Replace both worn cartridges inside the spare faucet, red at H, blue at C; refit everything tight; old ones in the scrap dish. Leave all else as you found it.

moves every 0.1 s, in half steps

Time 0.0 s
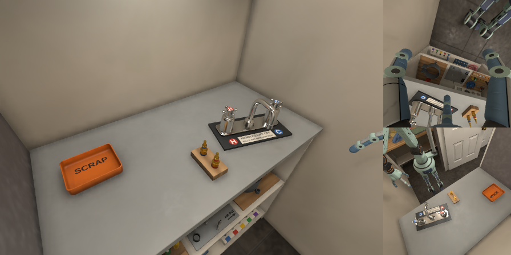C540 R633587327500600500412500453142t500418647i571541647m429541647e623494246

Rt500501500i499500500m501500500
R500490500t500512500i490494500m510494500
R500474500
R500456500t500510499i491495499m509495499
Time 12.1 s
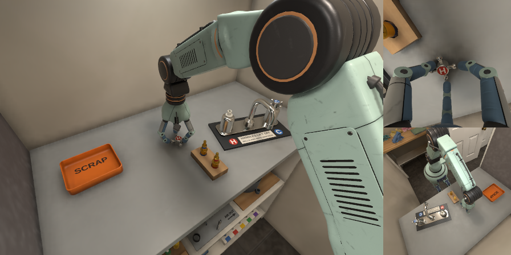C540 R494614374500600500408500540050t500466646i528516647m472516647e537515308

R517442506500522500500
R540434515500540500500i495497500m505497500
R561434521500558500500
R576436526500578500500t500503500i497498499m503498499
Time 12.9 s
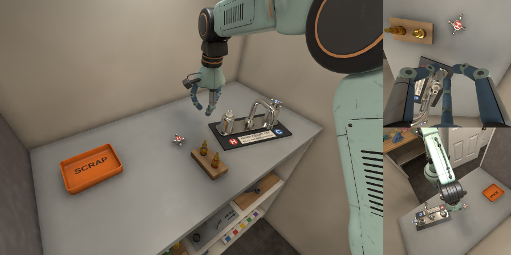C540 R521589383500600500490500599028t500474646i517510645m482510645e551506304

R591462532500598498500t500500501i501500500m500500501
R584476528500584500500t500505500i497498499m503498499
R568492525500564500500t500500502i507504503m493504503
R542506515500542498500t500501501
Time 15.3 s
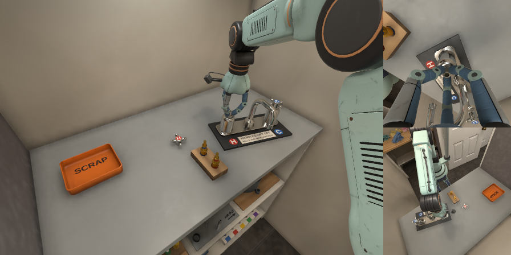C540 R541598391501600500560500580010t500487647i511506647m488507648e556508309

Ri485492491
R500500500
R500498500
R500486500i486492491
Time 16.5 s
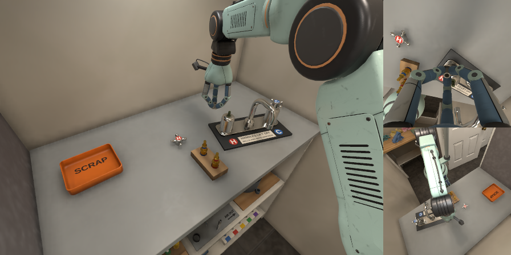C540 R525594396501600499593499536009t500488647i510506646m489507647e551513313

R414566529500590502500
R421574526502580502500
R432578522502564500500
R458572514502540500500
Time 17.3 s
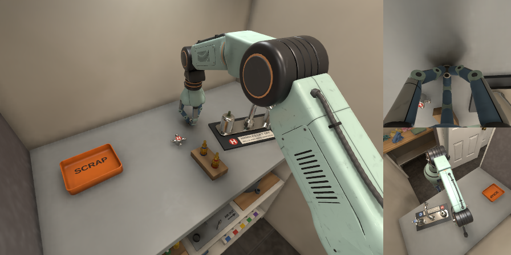C540 R508618401501600499597499476008t500488647i510506646m489507647e540531325

Rt500513493i485491491m517489489
Rt500505498i495497497m506496497
R500500500t500499500i501500500m499501500
Rt500497500i502501500m497502500
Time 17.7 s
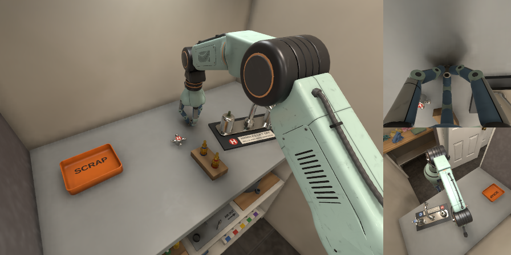C540 R508619401500600499597500476012t500486647i511507646m487507648e540530325

Rt500495500i504502500m496503500
Rt500493499i506504500m494503499
Rt500495499i505503500m496502499
R500498500t500498500m498501500
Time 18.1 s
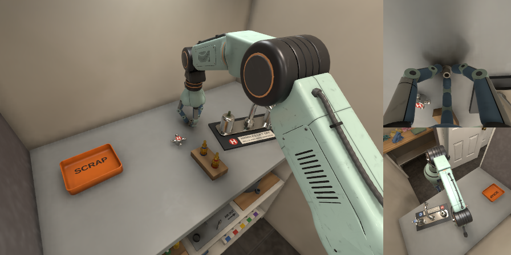C540 R508619401500600499597500476024t500480646i517510646m482510646e540530325

R500484500
R500466500t500496500i504502500m497502500
R509444498500510500500t500484500i514508500m486508500
R520428494500524500500t500481500i516509500m484509500
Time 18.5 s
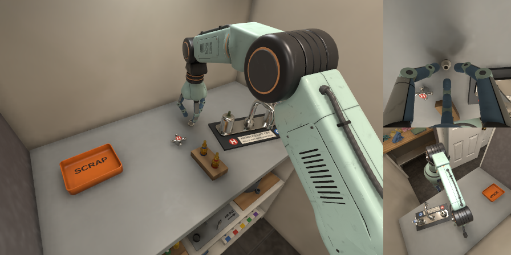C540 R509610401500600500596500471042t500470647i524514646m475514647e541528323

R537422488500532500500t500486500
R555422481498536500500i507504500
R566426477498536500500
R572430477500536498500
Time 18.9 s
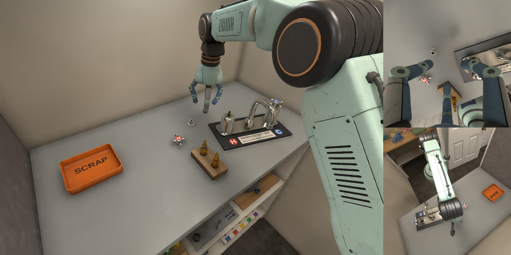C540 R521593397499600500584500446062t500460647i534520646m466519647e548517317

R577440475500536498500
R579448474498536500500
R574466477498536500500
R561484480498536500500
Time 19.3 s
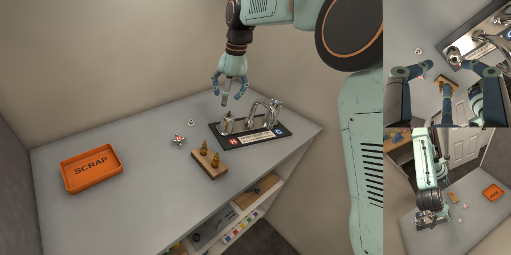C540 R538584392499600500566500425063t500460647i534520646m466520647e555508308

R537504488498530500500
R517516496500522498500
R504516499500510498500
R500510500
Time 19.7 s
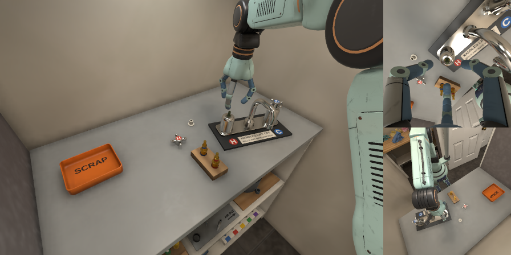C540 R541586390500600500556500417063t500460647i534520646m466520647e557506306

R500506500
R498502500500500500500
R498500500
hold
hold
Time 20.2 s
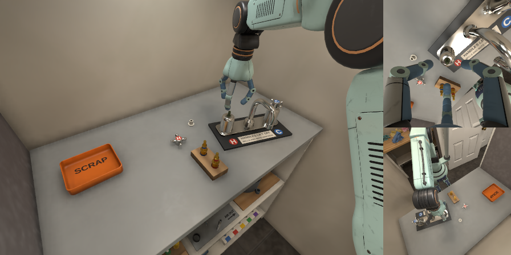C540 R541586390500600500556500417063t500460647i534520646m466520647e557506307

R500520502
R500542502
R500554500
R500558500
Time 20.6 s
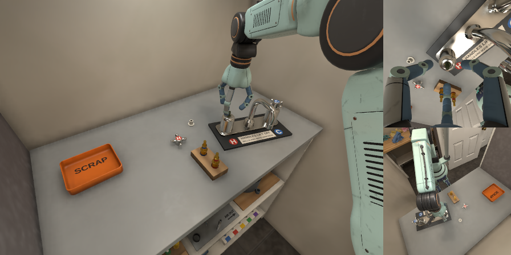C540 R541594391500600499556500417063t500460647i534520646m466520647e556508308

R500556500
R500552500
R500538500
R500522500t500505500i496498500m505497500
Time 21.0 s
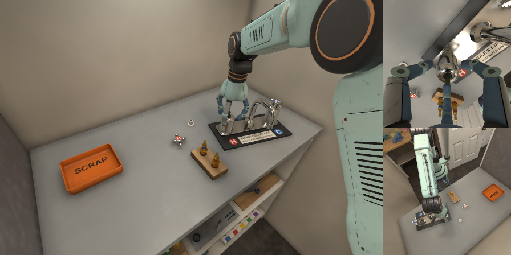C540 R541605390500600499556500417063t500460647i534520646m466520647e556510311

R500510500
R500504500t500505500i496498500m505497500
Rt500505500i496498500m505497500
Rt500505500i496498500m505497500
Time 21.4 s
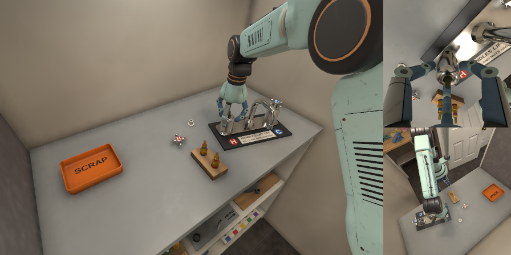C540 R541606390500600500556500417051t500466647i530517646m471516647e556510311

Rt500505500i496498500m505497500
Rt500505500i496498500m501500499
Rt500501500i499499500m503499499
Rt500510496i487492495m515491494
Rt500519491i476486488m527484486
Rt500526488i469482482m534481480
hold
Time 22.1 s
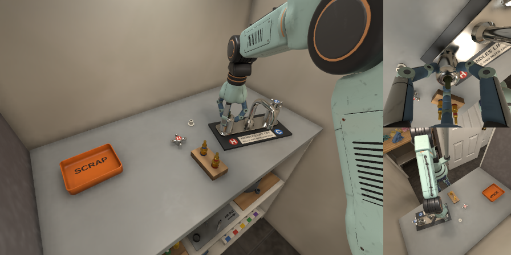C540 R541606390500600499556500417042t500472646i526515646m475514646e556510311

Rt500524489
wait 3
R502496500
hold
hold
R500496500502490500500
R500496500502478500500
R500498500500468500500
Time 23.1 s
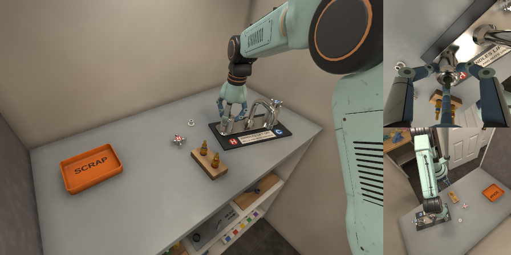C540 R541606391500600500562500421042t500472646i525517646m473512646e556510311

R500498500500466500500m534485481
R500496500500478500500
Ri473480484m536487481
hold
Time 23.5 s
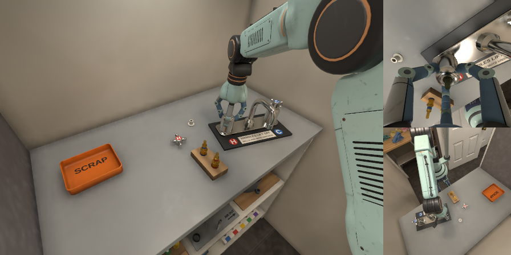C540 R541606391500600500573500432042t500472646i524517646m473512646e556510311

hold
R500498500500480498500
R500498500500458498500i473479483m536487481
R500496500500430500500
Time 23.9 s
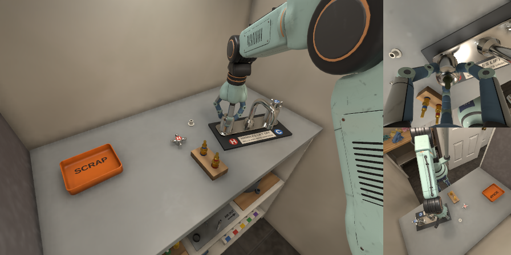C540 R541606391500600500582499443042t500472646i525516646m473513647e555510311

R500496500502408500500
R502496500502400500500
R502496502500396500500i470482483
R502498502500396500500
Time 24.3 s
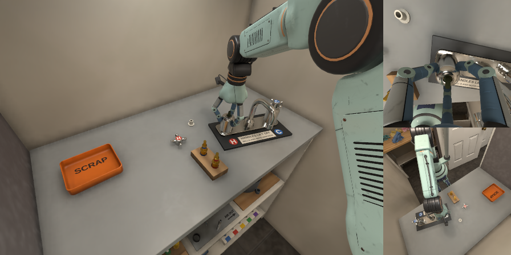C540 R541606390500600500599500511042t500472646i527514646m475515647e556510311

R502498502502396500500
R502496502502398500500
R499496504500398500500i469484483m533484481
R499498504500396500500
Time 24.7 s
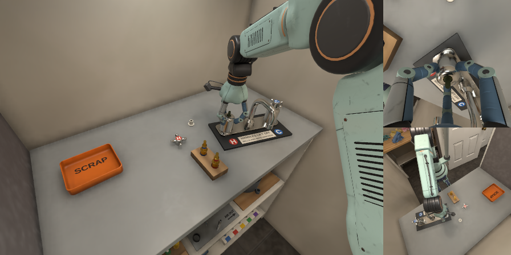C540 R541606390501600500563500578042t500472646i526514646m475515646e556510311

R499498504500396500500
R499496504500398500500
R499496504500396502500
R499498504500396502500
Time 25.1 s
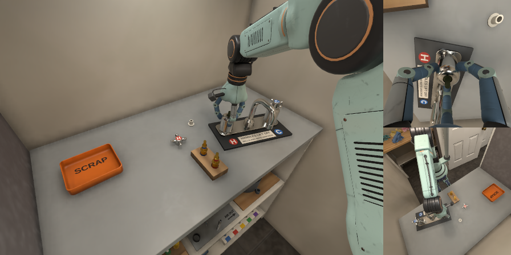C540 R542606390500600500491500600042t500472646i526514646m475514646e556510311

R497498503502396500500
R498496502502398500500
R498496502500396500500
R498498502500396500500
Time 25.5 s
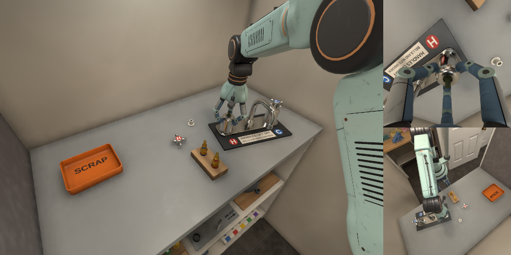C540 R542606390500600500424500564042t500472646i526514646m475514646e556510311

R498498502500398500500
R498496502500396500500
R498496502500396500500i468484482
R498498500500398500500
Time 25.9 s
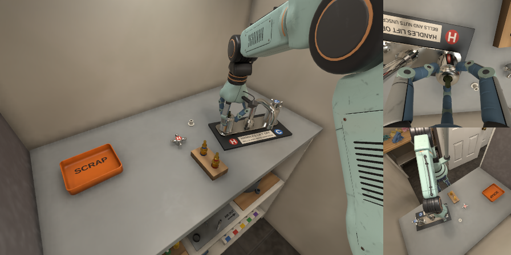C540 R542606391500600500400500493042t500472646i526515646m475515646e556510311

R498498500500398500500
R498496500500396500500
R498496500500396500500
R498498500500396500500
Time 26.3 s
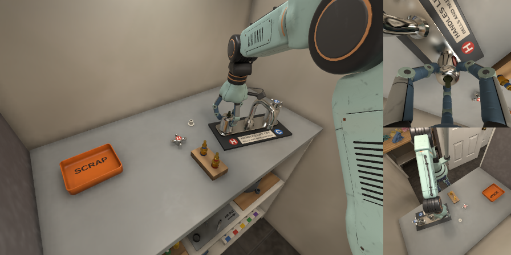C540 R541606391500600500434500425042t500472646i526515646m475515646e556510311

R498498498500402500500
R500496498500420500500
R500498498500442500500t500518492i475488488m526487487
R500498498500470500500t500506498i491496497m509495497
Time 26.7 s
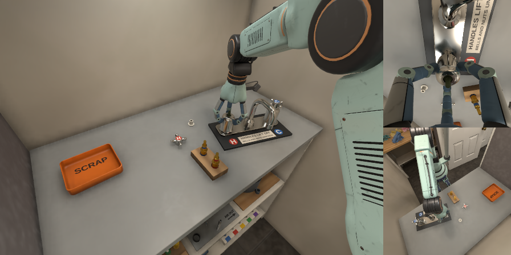C540 R541606391500600500489500401042t500472646i526515646m475515646e556510311

R500498500500502500500t500499500i501500500m499501500
R500498500500548500500t500497500i503501500m498502500
R500498500500590500500t500496500i504502500m496502500
R500500498500608500500i502502500
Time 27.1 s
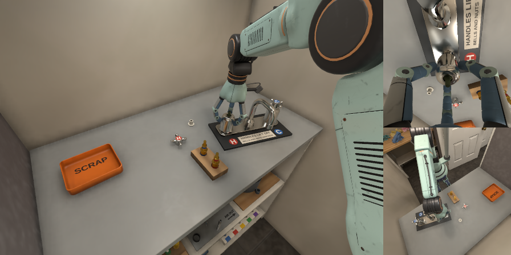C540 R541605391500600500458500409049t500468646i530516646m472516647e556510311

R500500500500610500500i501501500m498501500
R500500500500612500500t500498500i500501500m498501500
R500500500500612500500
R500500500500610500500
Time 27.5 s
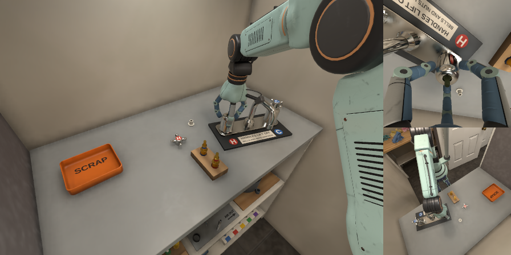C540 R541605390500600500405500470053t500466646i530517646m470517647e556510311

R500500500500610500500t500499500
R500500500500612500500
R500500500500610500500
R500500500500610500500
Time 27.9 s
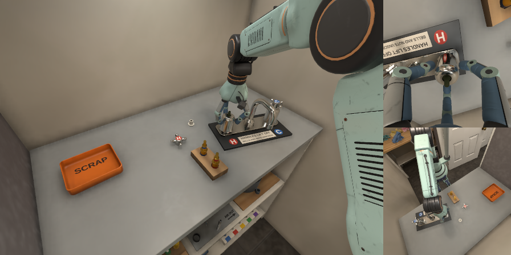C540 R541605390500600500413500550054t500465646i530517646m469518647e556510311

R500500500500610502500
R500500500500610502500
R500500500500610500500
R500500500498610500500
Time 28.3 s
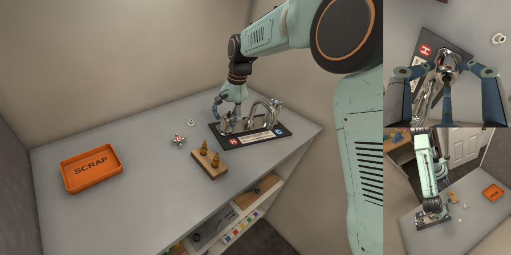C540 R541605390500600500479500598054t500465646i530517646m469518647e556510311

R500500500500612500500
R502500500500612500500
R500500500500610500500
R500500500500612500500
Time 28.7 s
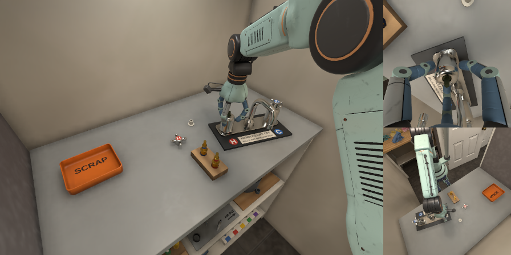C540 R541605390500600500558500581054t500465646i530517646m469518647e556510311

R500500500500610500500
R500500500500608500500
R500500500500606500500t500504500i496498500m505497499
R500500500500580500500
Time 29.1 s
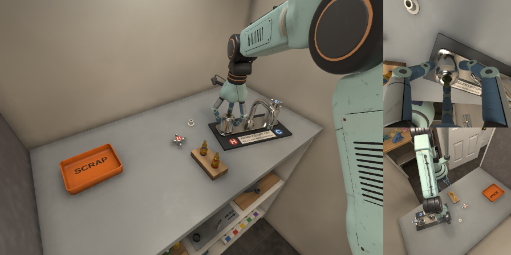C540 R541605391500600500597500523054t500465646i530517646m469518647e556510311

R500500500500552500500t500504500i496498500m505497500
R500500500500526500500t500504500i496498500m500501500
Rt500501500i496498500m499500500
Rt500504499i495497498m506496498
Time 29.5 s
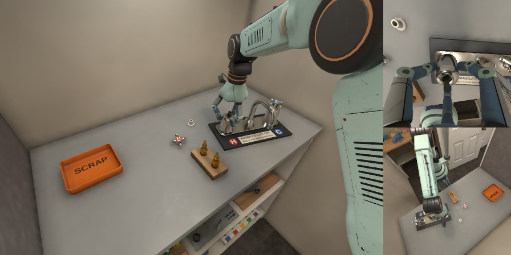C540 R541605390500600500599500488046t500469646i527515647m472517647e556510311

Rt500513495i483490492m519488492
Rt500523490i472484484m530482484
Rt500525489i469483482m532481482
Rm531481482
R498500500i470484483
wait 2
R498500500500478500500t500521491i473485485m527482485
R498500500500452500500t500519492i475486487m525483487
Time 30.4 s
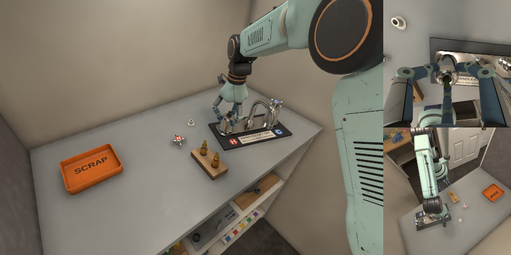C540 R541606391500600500600500495042t500471646i524515646m474516646e556510311

R498498500500426500500t500518493i477487489m524484488
R498500500502404500500t500517494i478488490m523485489
R498500500502396500500t500516494i479488490m522486489
R500500500500396500500i480488491m522486490
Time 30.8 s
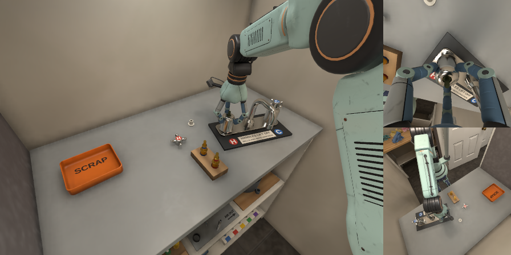C540 R541605390500600500582500557042t500471646i524515646m474515646e556510311

R500500500500396500500t500515494m521487490
R500500500500394500500i481489491
R500500500500394500500
R500500500500394500500
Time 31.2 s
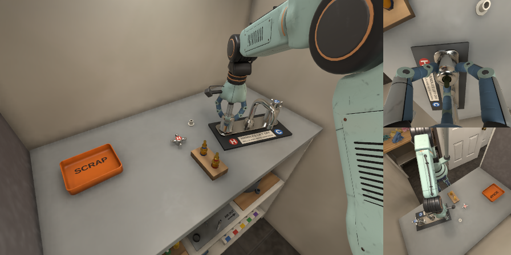C540 R541605390500600500517500599043t500471646i524514646m474515646e556510311

R500500500500396500500m521488491
R500500500500396500500
R500500502500394500500
R500500502500394500500
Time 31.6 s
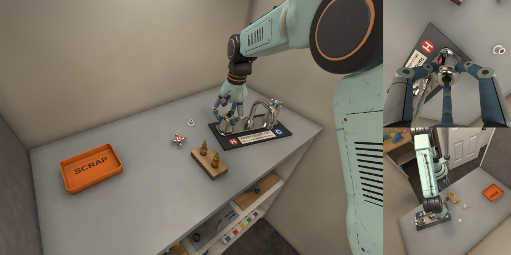C540 R541605390500600500442500581043t500470646i524514646m474515646e556510311

R500500502500394500500
R500500502500394500500
R500500502500394500500
R500500502500396500500
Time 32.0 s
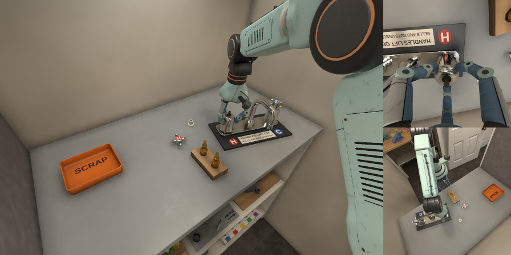C540 R541605390500600500401500515043t500470646i525514646m474515646e556510311

R500500502500396500500
R500500502500394500500
R500500502500394500500
R498500502500394500500
